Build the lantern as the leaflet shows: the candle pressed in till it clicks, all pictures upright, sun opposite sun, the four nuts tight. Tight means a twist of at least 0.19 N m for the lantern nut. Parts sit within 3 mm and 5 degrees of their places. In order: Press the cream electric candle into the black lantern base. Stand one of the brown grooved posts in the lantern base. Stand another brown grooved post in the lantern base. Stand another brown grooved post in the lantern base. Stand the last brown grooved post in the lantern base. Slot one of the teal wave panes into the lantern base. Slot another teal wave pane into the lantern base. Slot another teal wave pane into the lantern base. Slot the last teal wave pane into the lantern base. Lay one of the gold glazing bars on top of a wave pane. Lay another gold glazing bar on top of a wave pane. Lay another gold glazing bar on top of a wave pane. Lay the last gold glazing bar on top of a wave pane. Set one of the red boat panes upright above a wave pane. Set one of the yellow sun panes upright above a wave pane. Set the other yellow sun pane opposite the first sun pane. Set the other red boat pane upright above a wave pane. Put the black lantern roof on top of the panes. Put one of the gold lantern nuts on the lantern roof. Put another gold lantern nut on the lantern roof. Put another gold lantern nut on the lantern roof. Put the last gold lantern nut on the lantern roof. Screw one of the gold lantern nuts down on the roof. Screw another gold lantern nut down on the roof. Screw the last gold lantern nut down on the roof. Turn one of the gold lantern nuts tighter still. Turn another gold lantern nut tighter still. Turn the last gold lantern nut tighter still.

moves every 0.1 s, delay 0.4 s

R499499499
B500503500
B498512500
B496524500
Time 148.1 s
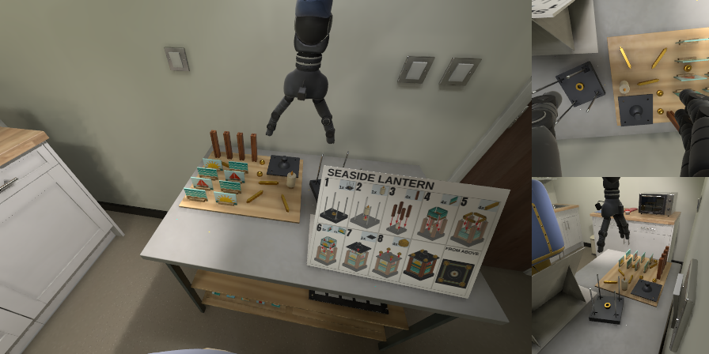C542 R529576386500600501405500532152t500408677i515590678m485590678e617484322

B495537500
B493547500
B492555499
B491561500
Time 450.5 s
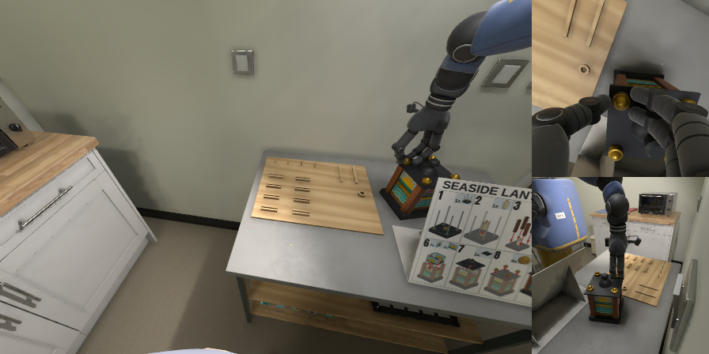C542 R622601387500600500598499518024t500476676i515523678m485523678e641465288

Rt500499500i500495500m500499500
Rt500501500i500499500
Rt500506498i500498499m500497499
Rt500509497i500496498m500495498
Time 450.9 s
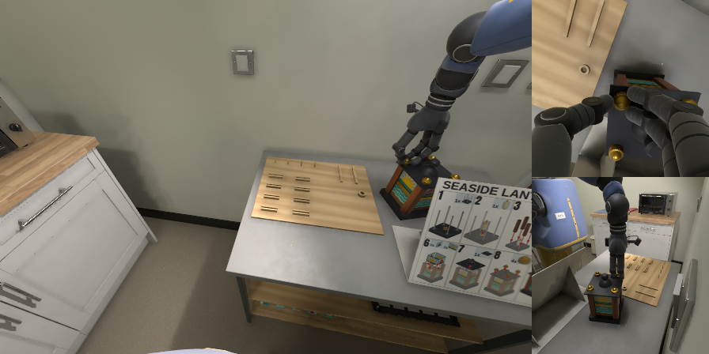C542 R622601387501600500598499517016t500478677i515516679m485517678e641465288

R498499500500511500500t500507498i500496498m500496498e516518501
R499499500500532500500i500496498m500495498e529532501
R500500500500547500500t500503499
R500500500500552500500m500497499
R499500500500552499500m500498500
R499500500500552500500i500499500
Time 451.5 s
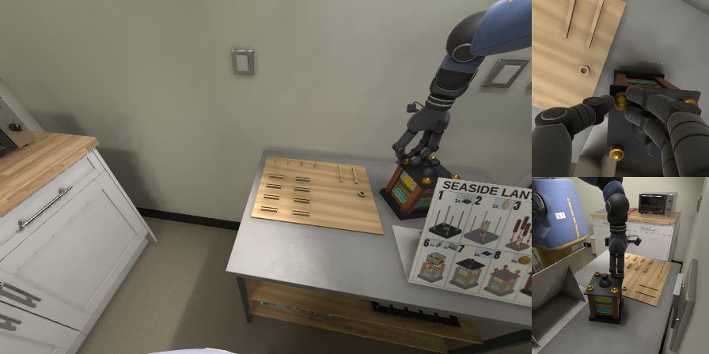C542 R622601388500600501600500506011t500483676i515516678m485517678e647471287

R499500500500552500500e511518503
R500500499500552500500
R499500499500551500500
R500500499500551500500e509516503
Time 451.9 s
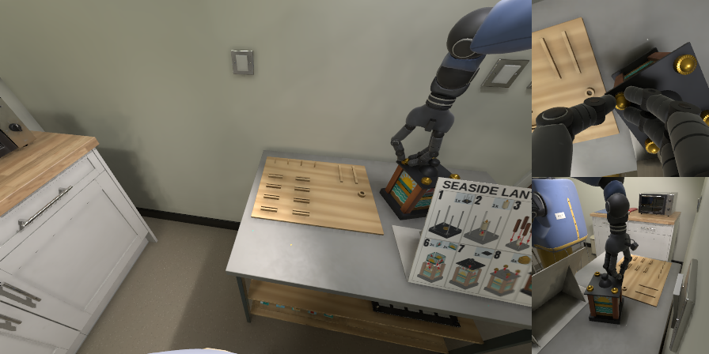C542 R622601388500600501578500437009t500483676i515514677m485515677e654479287

R500500499500551500500
R499500499500552500500
R499500498499552500500e507516504
R499500498499552500500
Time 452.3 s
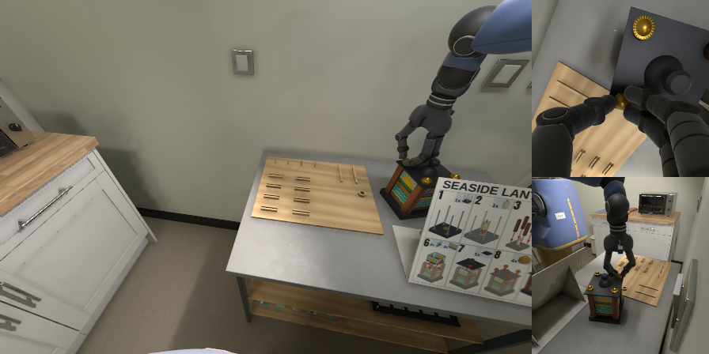C542 R622601388500600501515501401009t500483676i515514677m485515678e658484287

R498500499500551500500e506514503
R499500498500551500500
R499500498500552500500
R499500498500552500500e505513503
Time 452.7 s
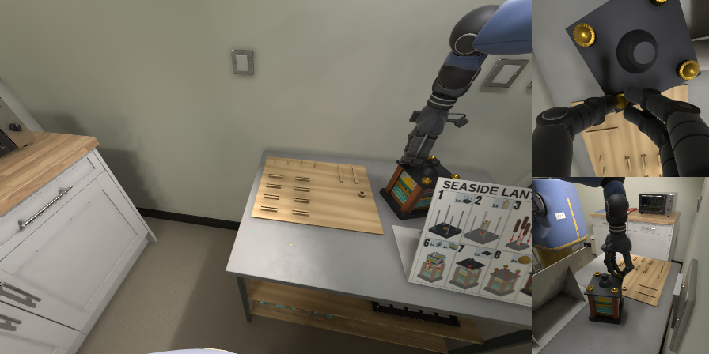C542 R622601388500600501444501417009t500483676i515514677m485515678e661490287

R498500499500551500500
R498500499500551500500
R498500499500550500500m500498499e504513504
R498500498500550500500
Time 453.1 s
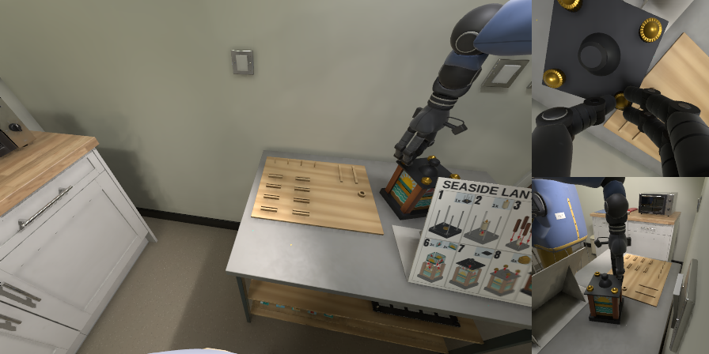C542 R623601388500600502401500485009t500483676i515514677m485515678e664495287

R497500499500550500500e503511503
R498500499500549500500m500499500
R497500499500547500500e499501502
R497500499500546500500e497495501
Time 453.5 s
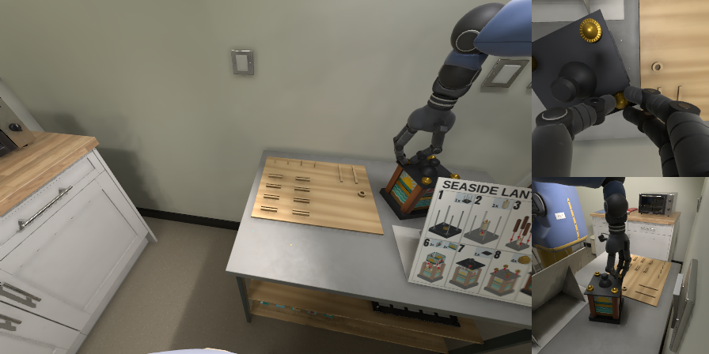C542 R622601387501600502416500554009t500483676i515514677m485514677e666499288

R497500500500547500500
R498500500500548500500e503508501
R499500500500540500500i500499499
R498500500501522500500i500499500
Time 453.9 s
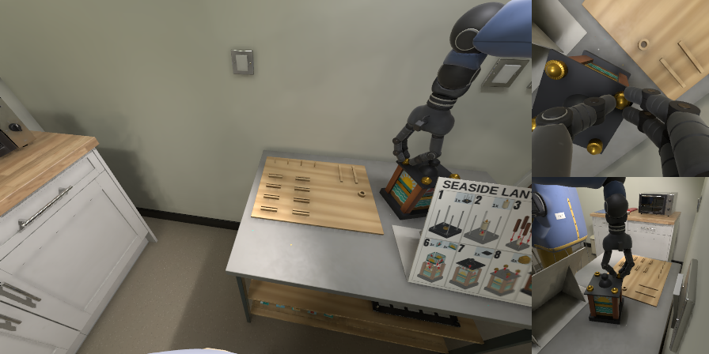C542 R622601387501600501462499592009t500483676i515514677m485514677e665499288

hold
R499500499500501500500
hold
hold
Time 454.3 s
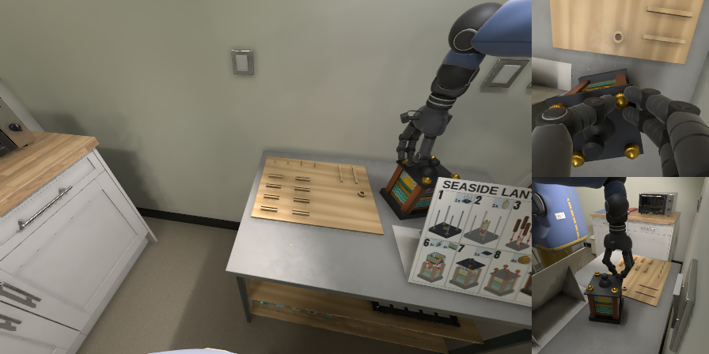C542 R622601387501600501522499598009t500483676i515513677m485514677e666501289

Rt500502500e499497500
R498499500500497500500t500501500m500499500e496490499
R499499500500482500500t500499500i500502500m500501500e494485498
R499499499500465500500t500497500i500503500m500503500
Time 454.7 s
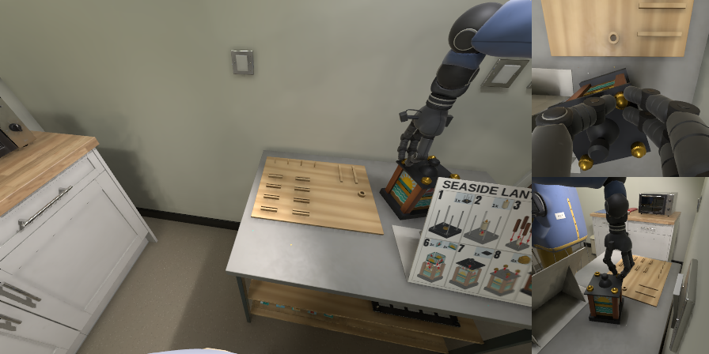C542 R622601387501600501523499597009t500483676i515513677m485514677e666501289

R499499499500455500500t500496500i500505500m500505500e496490498
R500498500500452500500t500496500i500504500m500505500
R500498500500450500500t500497500m500504500e495490499
R499498499500449500500i500503500m500503500
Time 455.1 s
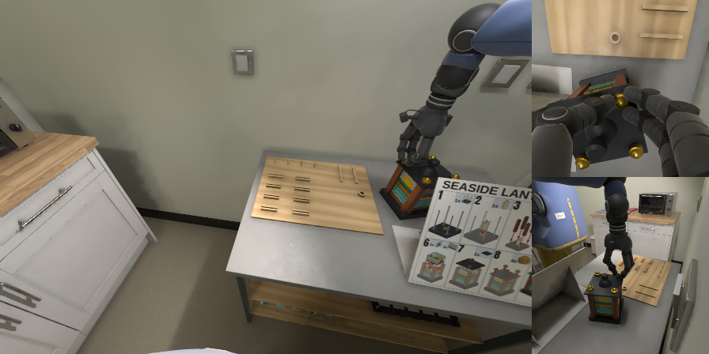C542 R622601387501600500506499600010t500482676i515514677m485515677e664496288

R499498499500449500500i500503500e495490499
R499499499500452500500i500503501m500502501
R499498500500454500500e494491500
R499499500500455500500t500499501e498497500
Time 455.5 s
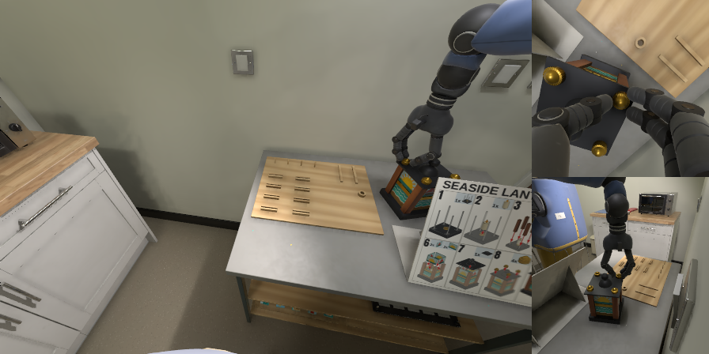C542 R622601387501600501439500580020t500477676i515519677m485520677e661491287

R499498500500453500500
R499499500500451500500
R498498501500450500500
R498498500500449500500e492489501
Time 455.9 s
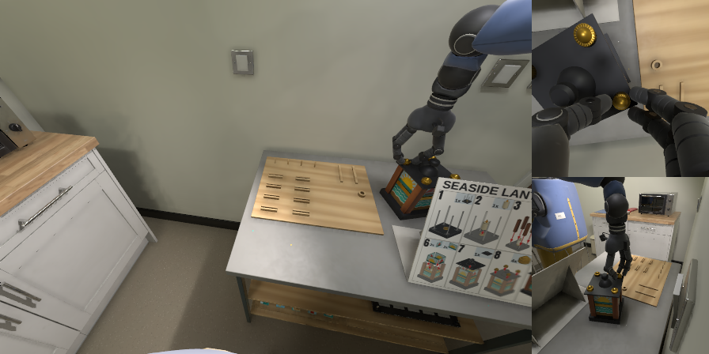C542 R622600387500600501402500522023t500477676i515522678m485522678e659487287

R499498500500449500500
R498498500501449500500e490488501
R498498500501449500500
R498498499500450500500
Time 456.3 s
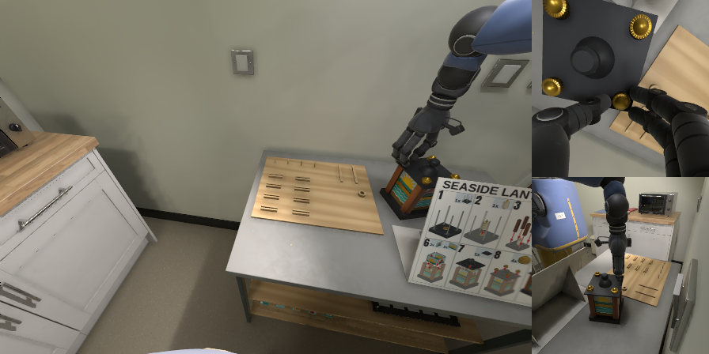C542 R622601388500600501417500445024t500476677i515522678m485522678e657483287

R499498499500450500500e488487503
R498499500500448500500
R498498499500447500500
R498498499501447500500e486487502
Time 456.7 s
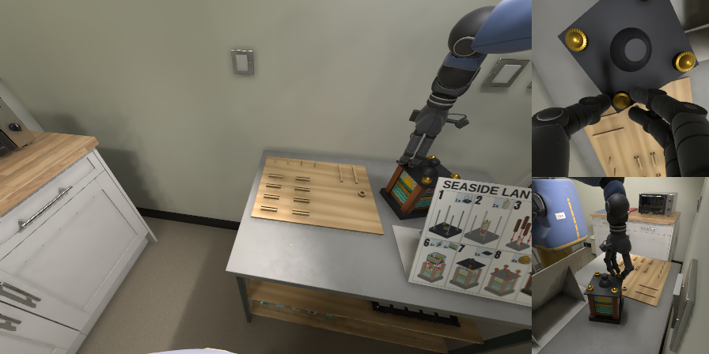C542 R622601388500600501467501406024t500476677i515522678m485522678e653477287

R498498499501447500500
R499498498500448500500i500502500
R499499498500450500500
R499499499500450500500e492494503
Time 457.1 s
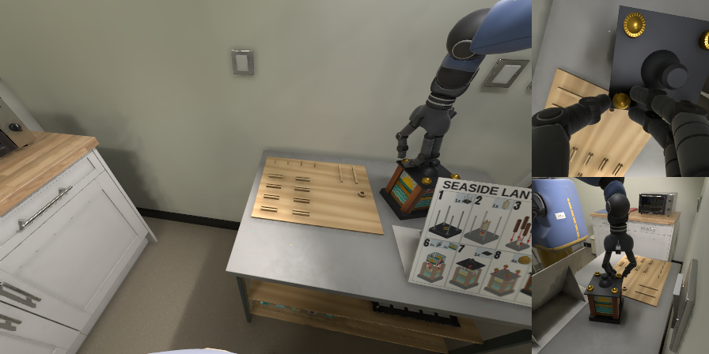C542 R622601388500600500541500409024t500476677i515522678m485522678e647470287

R498499499500451500500e498499502
R499500498500452500500m500502500e502503502
R499500498500465500500
R499499499500484500500
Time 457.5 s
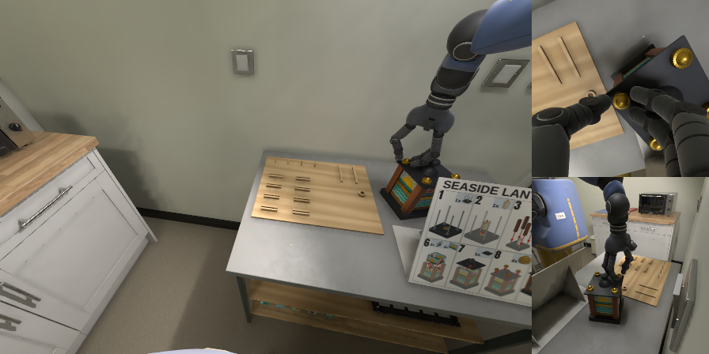C542 R622601388500600500592500460023t500476677i515523678m485521678e641465288

hold
hold
hold
hold
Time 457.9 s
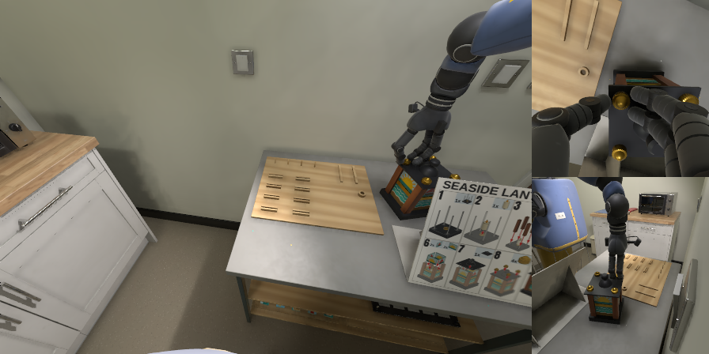C542 R622601387501600500599499517024t500476677i515523678m485522678e640464288

Rt500506500i500495500m500495500
hold
Rt500506500i500495500m500495500
Rt500500499i500495500m500495500
Ri500495500m500495500
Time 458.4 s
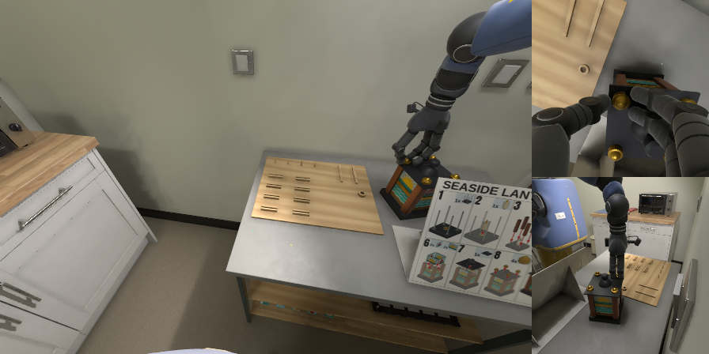C542 R622601387501600500598499517022t500477677i515522678m485522678e641465288

Rt500502499i500499500m500499500
Rt500507498i500499499m500498499
Rt500511497i500496498m500496498
R498499500500506500500t500513496i500494497m500494497e512513502
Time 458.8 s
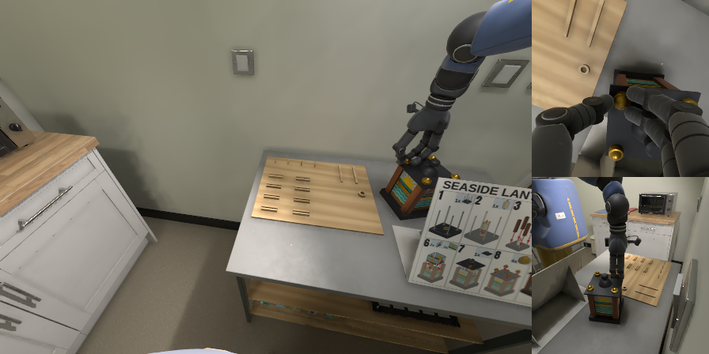C542 R622601387501600500598499517015t500479677i515516678m485516678e641465288

R498499500500525500500t500511496e529531501
R500500500500544500500t500506498
R501501500500552500500t500501500i500499500m500498500
R499501500500552500500
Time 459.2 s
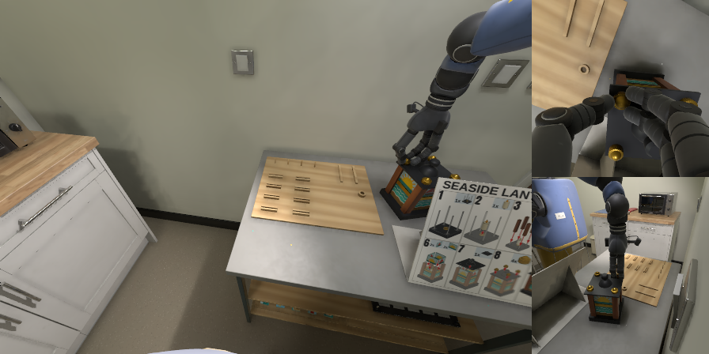C542 R622601388501600500599499515010t500483676i515516678m485515678e643466288

R499501500500552500500i500501501
R500502499500552500500
R500501499500552499500i500499500m500498499e509517504
R500502499499551500500
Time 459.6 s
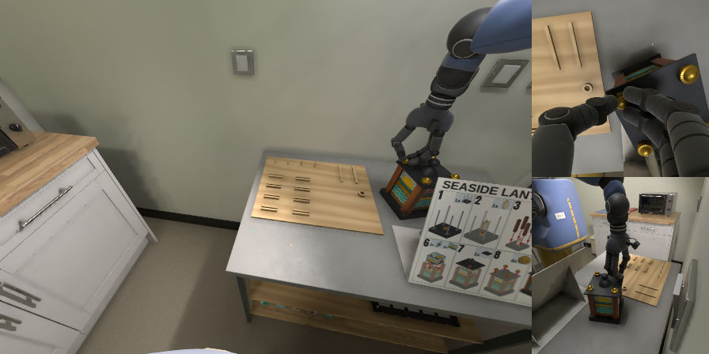C542 R622600388500600501586501450005t500486675i515513676m485514677e652476287

R499502499499551500500e508516504
R499501499500552500500
R499501498500552500500
R499502498500552500500e508515502
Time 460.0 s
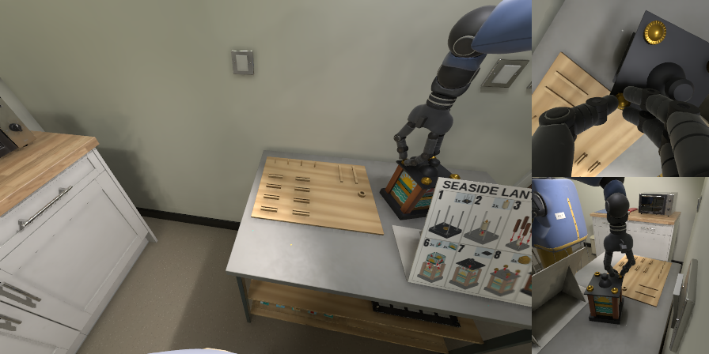C542 R622600388500600501530501405005t500486675i515513677m485514677e657483287

R499502498499551500500
R498501498499551500500
R499502498500552500500
R499502498500552500500e506514503
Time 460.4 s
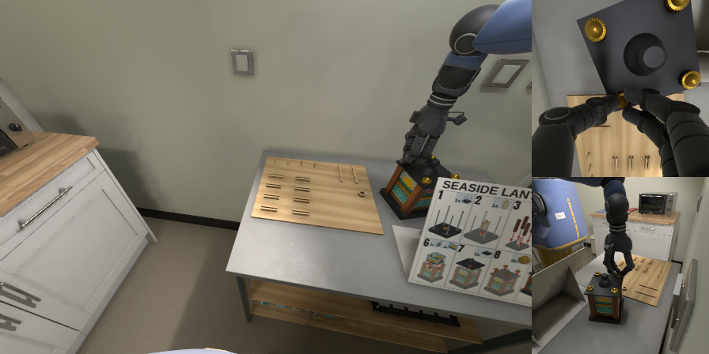C542 R622601388500600502449501414005t500486675i515513677m485513677e660488287

R498501498500552500500
R498501498500552500500
R498502498500551500500e505514503
R498502498499550500500t500503499
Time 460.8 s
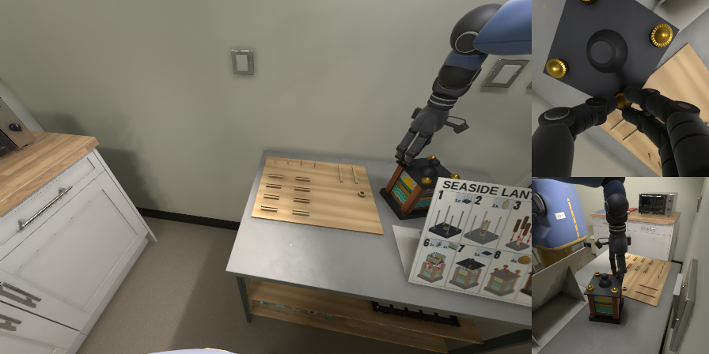C542 R623601388500600502404501470005t500485675i515513677m485513677e663493287

R497501499500549500500
R497501499500550500500e504512503
R497501499500549500500
R497501499500548500500e502508502
